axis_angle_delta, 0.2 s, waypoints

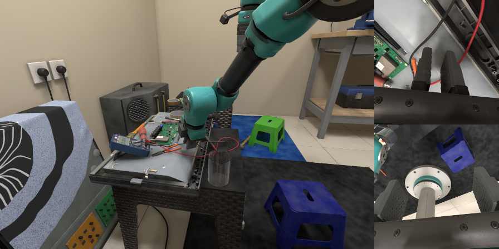R 674 -227 397, 0 0 -100, 0 -100 0, 94. L 798 -46 82, 31 -21 -93, -77 52 -37, 17. Camera 481 445 413, 51 -76 -40, -84 -55 -2

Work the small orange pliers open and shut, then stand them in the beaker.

left position: 0.6 0.3 0.4; rotation: -0.18 -0.59 0.78 2.5; gripper: 0.6
